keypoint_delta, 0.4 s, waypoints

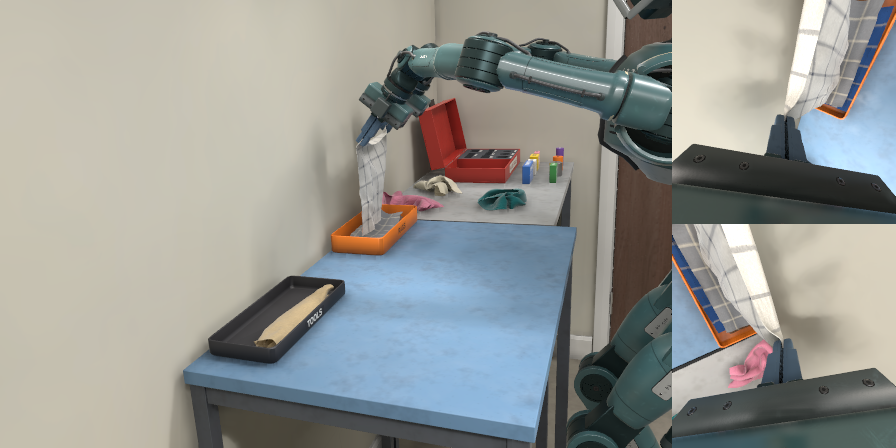R 117 233 1689, -55 80 24, -74 -60 31, 2. L 47 228 1479, -57 78 24, 72 62 -31, 2. Base. Camera 499, -2 28 96, 100 7 0

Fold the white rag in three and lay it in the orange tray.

R476491511496498500503504497 L473494511497498502504504499 B500500500
